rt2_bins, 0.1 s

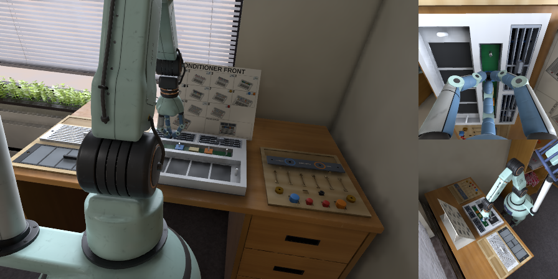R 365 25 95, 1 0 -100, 87 -50 1, 10, tips 0 -13 146, 12 6 146, -11 6 147. Base. Camera -364 -177 562, 84 7 -54, 13 -99 7

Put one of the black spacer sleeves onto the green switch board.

0 130 136 124 128 128 128 255 128 128 128 128 128 128 128 128 128 128 128 128
